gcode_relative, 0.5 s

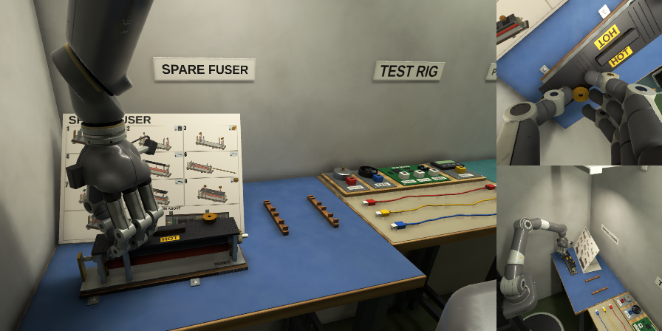R 500 455 116, 0 0 -100, -67 -74 0, 23, tips 0 -22 175, 30 17 177, 0 24 179, -30 16 177. Camera 31 351 440, 89 -23 -39, -24 -97 3

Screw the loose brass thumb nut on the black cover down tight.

G91 G1 X-0.3 Y-0.3 Z3.8 A0.0 B0.0 C0.0 S30.7
M100 (thumb) 0.0 -9.9 2.4
M100 (index) 0.0 4.0 0.4
M100 (middle) 0.0 10.8 1.6
M100 (ring) 0.0 4.4 0.1
